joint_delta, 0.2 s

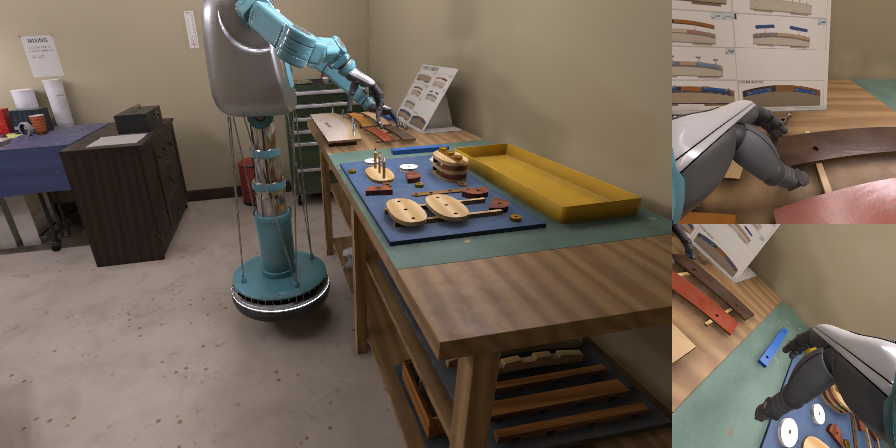R joints 41 65 -65 135 25 -74 71, 379 -241 1038, 0 0 -100, 100 1 0, 90, tips 15 -6 124, 21 100 125, 4 100 126. L joints 56 30 -96 58 9 -6 127, 576 150 886, 12 -66 -74, -97 -25 6, 67, tips 15 -6 125, 21 -88 125, 4 -88 125. Torso joints 464. Base. Camera 79 -1714 1266, 11 90 -41, 99 -14 -5

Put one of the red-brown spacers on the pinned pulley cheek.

R500500500500500500500501t500500500i500500500m500500500 L501504498497502506499499t500500500i500500500m500500500 B500500500
